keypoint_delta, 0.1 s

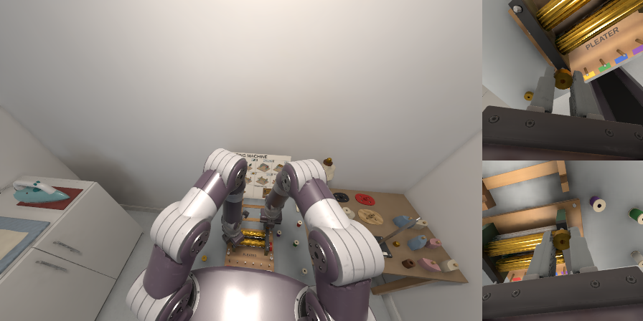R 135 790 354, 0 100 1, 99 0 -11, 23. L -35 791 278, 0 100 0, 65 0 -76, 24. Base. Camera 921, 0 69 72, 100 0 0

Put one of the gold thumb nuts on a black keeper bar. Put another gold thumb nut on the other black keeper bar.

R499503500510500499490500501 L499502499493500508508500491
